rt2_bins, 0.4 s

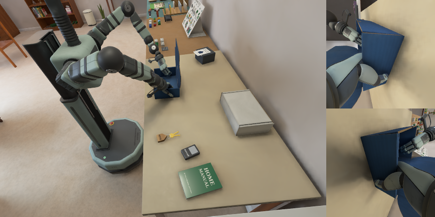R 539 -112 806, 55 -19 -81, 4 98 -21, 9, tips 12 36 104, 17 59 105, 3 58 105, -11 56 102. L 539 133 801, 54 0 -84, 0 100 0, 9, tips 12 -28 103, 18 -50 105, 5 -50 105, -11 -51 102. Base. Camera 496 -844 1462, -2 69 -72, 99 -7 -9

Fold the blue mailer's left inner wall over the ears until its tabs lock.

0 128 128 128 128 128 128 90 128 108 128 128 143 128 128 140 128 128 139 128 128 128 128 128 128 128 125 128 140 129 128 115 128 127 116 128 128 117 128 128 128 128
